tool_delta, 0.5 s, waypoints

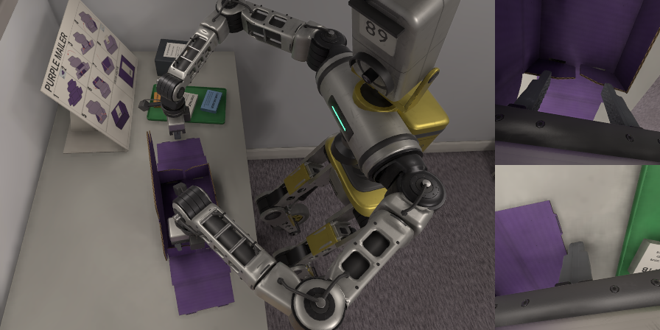R -154 880 674, -1 100 0, -24 -1 97, 0. L -60 815 296, -1 100 1, 97 0 23, 74. Base. Camera 892, 7 84 54, 100 -8 0

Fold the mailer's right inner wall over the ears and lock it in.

R501489499500499501503 L498500516500499499501 B500500500
